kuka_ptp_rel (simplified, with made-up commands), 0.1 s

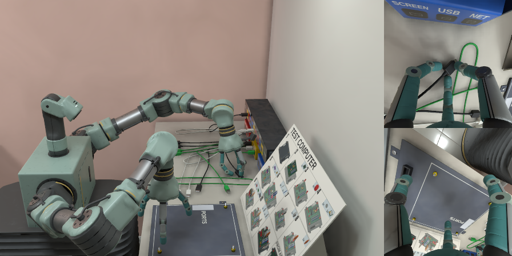R joints 123 53 -89 111 -113 138 100, 388 -271 83, 0 0 -100, 0 100 0, 142, tips 0 -82 147, 71 41 147, -71 41 147. L joints 114 22 -106 66 -94 89 -40, 648 115 18, 23 -19 -95, 53 -80 29, 28, tips 0 23 148, 19 -11 146, -18 -11 146. Torso joints 83. Base. Camera 446 -1233 805, 2 91 -41, 100 -2 0

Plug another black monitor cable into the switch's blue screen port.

L: PTP_REL {A1 -0.46, A2 0.89, A3 0.87, A4 0.76, A5 0.36, A6 -1.12, A7 0.29}
L: GRIP(14.8)
L: SET_thumb({thumb_x 0.0, thumb_y -2.8, thumb_z -0.7})
L: SET_index({index_x -2.0, index_y 2.0, index_z -1.0})
L: SET_middle({middle_x 2.3, middle_y 1.9, middle_z -1.1})
